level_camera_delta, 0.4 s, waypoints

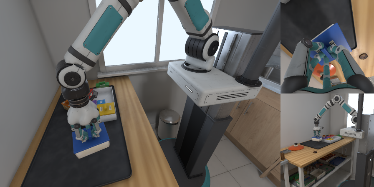R -195 402 328, 0 100 0, 46 0 -89, 24, tips 0 -28 145, 11 -3 146, 11 11 145, -12 11 144, -11 -4 146. Base. Camera 1428, 0 55 84, 100 -1 0

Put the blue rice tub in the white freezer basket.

R484477592500506499485t500509496i476498484m482497491r518497492l524497485 B500500500
